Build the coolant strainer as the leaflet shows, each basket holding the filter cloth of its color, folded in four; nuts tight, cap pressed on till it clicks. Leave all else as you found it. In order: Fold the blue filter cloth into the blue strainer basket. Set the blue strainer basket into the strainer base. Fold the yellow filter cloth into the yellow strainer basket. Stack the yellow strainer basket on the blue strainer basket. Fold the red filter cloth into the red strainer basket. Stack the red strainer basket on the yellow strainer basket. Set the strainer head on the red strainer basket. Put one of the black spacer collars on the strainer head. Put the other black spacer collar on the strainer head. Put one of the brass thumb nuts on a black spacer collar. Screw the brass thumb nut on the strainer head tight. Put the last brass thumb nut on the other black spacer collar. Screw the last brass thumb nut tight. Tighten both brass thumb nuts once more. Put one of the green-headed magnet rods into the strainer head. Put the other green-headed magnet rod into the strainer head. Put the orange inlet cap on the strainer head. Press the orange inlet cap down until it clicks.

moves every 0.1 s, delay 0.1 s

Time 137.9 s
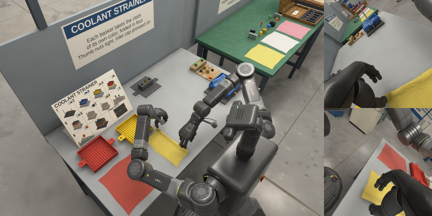C548 R538776432500600500429500430040t515519625i523574626m506574625r490541566l478539560e613702493 L500776466500600500434500425041t515481625i524426626m506425625r490459565l479461559e476749376

hold
hold
R499498501499504500500 L497497492500497499500
R497496503498507499500 L493494485499493498500
R496495504497510499500 L490493479499490497500
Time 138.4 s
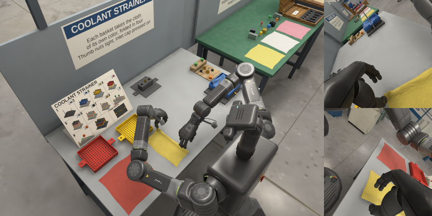C548 R538776432500600499427500432040t515519625i523574626m506574625r490541566l478539560e612701493 L499776465500600500436500423041t515481625i524426626m506425625r490459565l479461559e476749375

R495495504498510499500 L490494478499490497500t500501500i500499500
R495496504498511498500 L490495478499489496500
R494496505497512498500 L490494478498488496500m500499500
R494496506496513498500 L491495478498487496500
R494496506496513498500e501494498 L492496477498487497500i500499500e490499475
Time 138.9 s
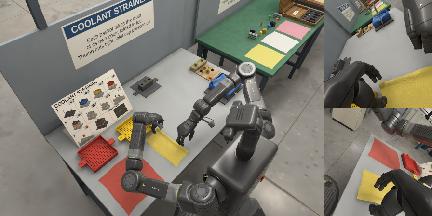C548 R535774434503600494415499447040t515519625i523574626m506574625r490541566l478539560e614700492 L494773454507600498452502412042t514482625i524425626m506425625r490459565l479461559e471751364

R493497507497514498500 L493496477498487496500
R492498507497515498500 L494497477498486496500t501501500m500499500
R492499507496515498500 L496498480498485495500
R492499508496515498500 L499498482498484496500
R492499509496516499500 L502498485499484496500
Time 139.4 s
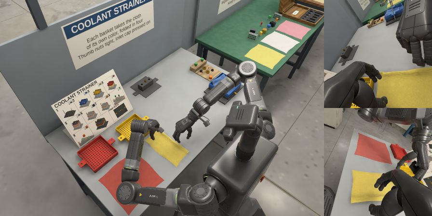C548 R531773438504599486405499469040t515519625i523574626m506574625r490541566l478539560e614698492 L491772444514599498475501403044t515482625i524424626m506424626r490459565l479461559e467752351

R491499509496517500500 L506500487500484496500
R491501507496517501500 L507502488501484496500
R490503506497516501500 L508503489501484496500
R489504506497516502500e495509502 L508504489501484497500
R488505505497516502500e493509502 L508506489502484497500
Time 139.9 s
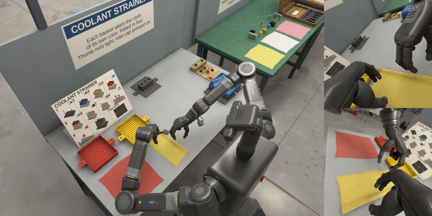C548 R526774442499598479400498497040t515519625i523574626m506574625r490541566l478539560e614700492 L494773438521598503503502400044t515483625i524424626m506423626r490459565l479461559e466755342

R489506504497515502500e493515503 L508507490502485497500
R489507503498514502500e491518503 L508508490502486497500
R489507504498513502500 L508508491501487498500
R490508503498512501500 L508509491501488498500
R490507503498512501500 L507509492501489498500
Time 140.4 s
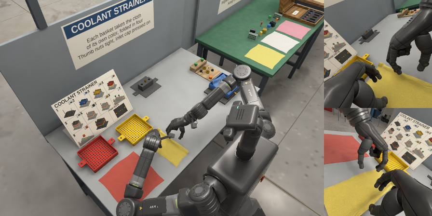C548 R520778444490597476402495521040t515519625i523574626m506574625r490541566l478539560e610706494 L498777434523597511528505404044t515483625i524424626m506423626r490459565l479461559e468759335

R490507502498511501500 L507509493501489498500
R491507502498511502500 L507509493501490498500
R492506502498510502500 L507508493501491498500
R495504501 L504505495501494499500
hold
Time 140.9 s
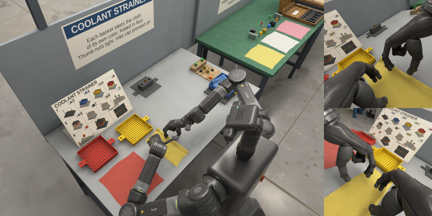C548 R515782445484595475408494539040t515519625i523574626m506574625r490541566l478539560e606714494 L501782431524595517544505410044t515483625i524424626m506423626r490459565l479461559e470764332

hold
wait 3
R502499500 L502499500
hold
L501499500
R501499500
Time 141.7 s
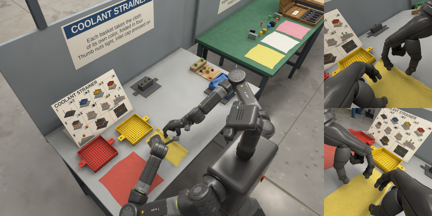C548 R515782446483595475408494539040t515519625i523574626m506574625r490541566l478539560e605715494 L501782431524595518545505411044t515483625i524424626m506423626r490459565l479461559e471764332

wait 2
R501502499 L501500499t500501500i500499500m500499500
R501505499 L501502499i500498500
R500508499 L502505498
R500509499 L502506498t500502500m500499500
R500511498e496506500 L502506498501500501500
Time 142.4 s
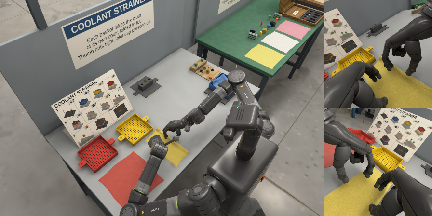C548 R515784446483595475408494539040t515519625i523574626m506574625r490541566l478539560e605716494 L501783431524595518545505411046t515483625i524422626m506423626r490459565l479461559e471765331

R500511498501500501500e496507500 L501506499i500499500m500499500
R500511498 L501506499
R501510499 L501505498t500501500i500499500m500499500
R501509500 L502505498
R501507500 L502504499501500500500
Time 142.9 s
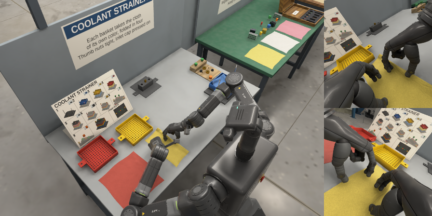C548 R514790445483596476408493539040t515519625i523574626m506574625r490541566l478539560e604720494 L501787430523595519545506411049t515485625i524421626m506421626r490459565l479461559e472767330

R501504499
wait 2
Rt499499500
hold
Rt500504499i500498499m500498499
R501504500t500510498i500494499m500495499r500500498l501500498
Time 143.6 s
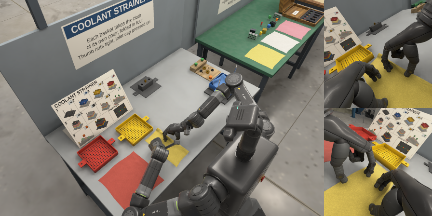C548 R514791445483595476408494539040t515520624i523574626m506574625r490541566l478539560e604721494 L502788430523595519545507411049t515485625i524421626m506421626r490459565l479461559e472767329

R500505500t501516497i500492499m500492498r500500497
R500504500t500515497i499493499l501500497
Rt500511498i499494499m499494499r500500497
Ri500496499m499496500r500500497l501500498
Rt499499501i500498500m500498501l501500498 L501499499
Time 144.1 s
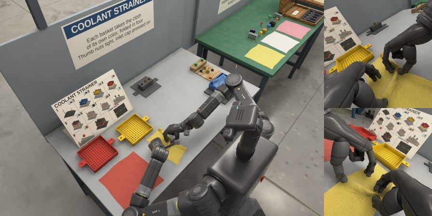C548 R514792445482595476408493539013t517537621i523565624m506566623r490540562l479540557e603722494 L501788430523595519545507411049t515485625i524421626m506421626r490459565l479461559e472767329

Rt499496502r500500497l500500498
Rt499495502i500501501m500501502r500500499
Rt499494502i501502501m500502502r500500502l500500501
Rt499491502i501503501m500503503r500500507l500499505
Rt499490502r500501505
Rt499496501m500504502r500500504
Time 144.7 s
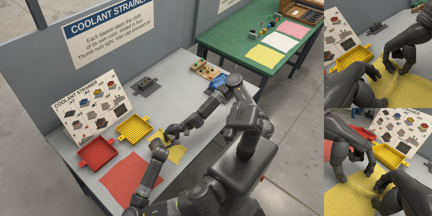C548 R514791445482595476408493539017t516533623i524566625m506564624r490540564l479539558e603722494 L502788430523595519545507411049t515485625i524421626m506421626r490459565l479461559e472767329

Rt500504500i500497500m500501501r499500500l500501500
Rt500512497i499494498m500498499r500500497l501501498
Rt501515496i499492498m500495499
Rt500512496r500500497l501501497
Rr500500497
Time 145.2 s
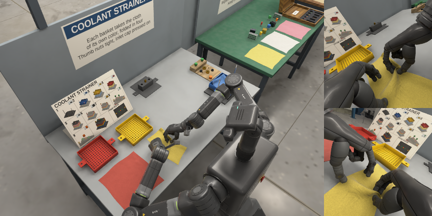C548 R514792445482595476408493539003t517542621i523560623m506561622r490540563l479540557e603722494 L501788430523595519545507411049t515485625i524421626m506421626r490459565l479461559e472767329

Rt500505499i500497500m500497500l500500498
Rr500500497l500500498
Ri500496499l500500498
Rt500506498i499496499m499496500r500501497l500501498
Rt500507498i499495499l500501498
Rr500501498l500501498
Rm500496499r500501498l500501498
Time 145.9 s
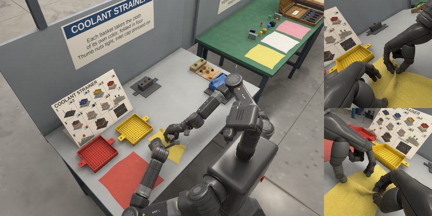C548 R514791445482595476408493539000t516544621i523559624m506559623r490541558l478541553e603722494 L501788430523595519545507411049t515485625i524421626m506421626r490459565l479461559e472767329

Rt500508497i499494498m500495499
Rr499501499
R502502500r499501499
R502500499
R502497499
R502494499r500501500
R501491500
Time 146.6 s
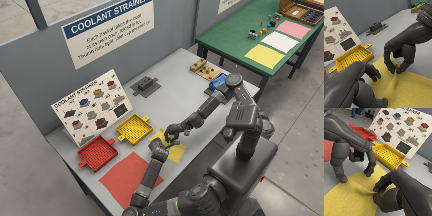C548 R514791445483596476408493539000t516544622i523559624m506558624r490542556l478542551e604721494 L501788430523595519545507411049t515485625i524421626m506421626r490459565l479461559e472767329

R501489500t500509496
R501489499
R501489499
R500489500
R500490500e500492499
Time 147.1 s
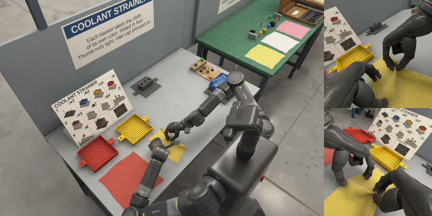C548 R514786445483596476408493539000t516543622i523558624m506558624r490543556l478542551e604719494 L501788430523595519545507411049t515485625i524421626m506421626r490459565l479461559e472767329

R501492499e501492500
R501495499e499495499
Re500499500
hold
hold
L503500501
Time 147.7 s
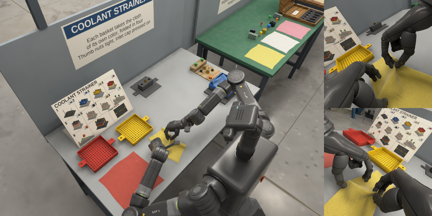C548 R514784445483596476408493539000t516543622i523558624m506558624r490543556l478542551e605716494 L501788430523595519545507411049t515485625i524421626m506421626r490459565l479461559e472767329

L505501502
L506502503
L506503503
L505505502
L503506500
